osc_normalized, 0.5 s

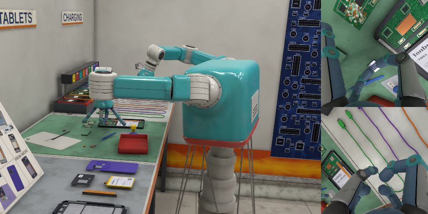R 469 -150 915, 33 12 -94, -88 -33 -35, 6, tips 0 0 123, 19 0 91, 0 19 91, -19 0 91. L 488 160 829, -2 0 -100, 26 -97 -1, 12, tips 0 12 111, 90 0 114, 0 -13 110, -89 0 115. Base. Camera -283 1464 1303, 35 -90 -25, -93 -38 4

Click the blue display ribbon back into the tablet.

[0.000, 0.000, 0.000, 0.000, 0.000, 0.000, 0.90, 0.000, 0.000, 0.000, 0.000, 0.000, 0.000, 0.000, 0.000, 0.000, 0.000, 0.000, 0.000, 0.073, -0.560, -0.039, -0.008, 0.017, 0.154, 0.86, 0.000, 0.000, 0.000, 0.014, 0.000, -0.010, 0.000, 0.006, -0.002, 0.000, 0.000, 0.000, 0.000, 0.000, 0.000]
